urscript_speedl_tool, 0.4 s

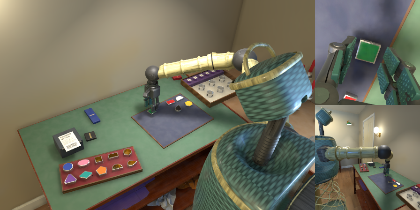R 13 1092 1283, 0 100 -1, -67 0 74, 48. Camera 1156, 3 65 76, 100 -4 0

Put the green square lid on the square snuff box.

speedl(in_tool([-0.011, 0.004, 0.018, 0.00, 0.00, 0.00]), a=5)
rq_move(146)
